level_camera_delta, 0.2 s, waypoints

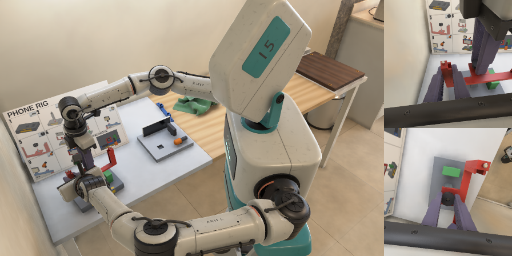R -373 809 749, 1 100 0, 71 -1 -71, 28. L -414 793 677, -57 55 61, 72 -2 69, 19. Base. Camera 954, 0 64 77, 100 0 0

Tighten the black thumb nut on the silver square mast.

R500500501500500500511 L500501500499500500481 B500500500
